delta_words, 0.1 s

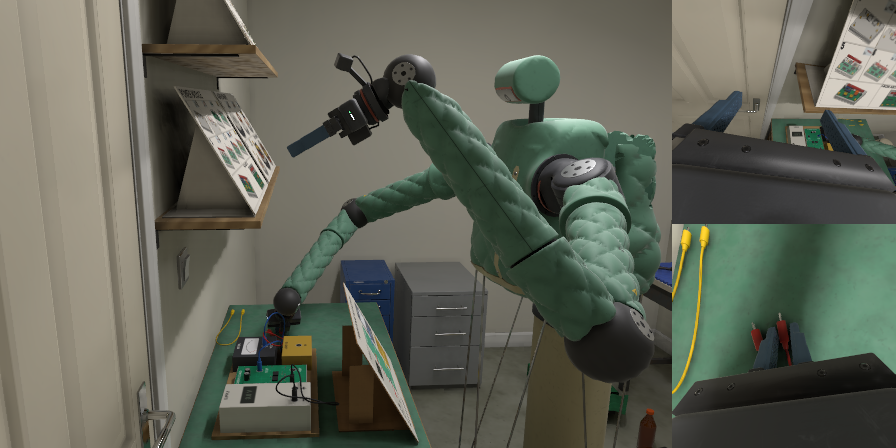R -191 778 1747, -17 74 65, 97 0 26, 18. L -57 71 939, -85 50 15, 15 -4 99, 110. Base. Camera 793, 0 22 98, 100 0 0

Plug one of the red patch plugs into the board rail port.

R right 0 tipaway 0 close 18 L right 0 B500500500
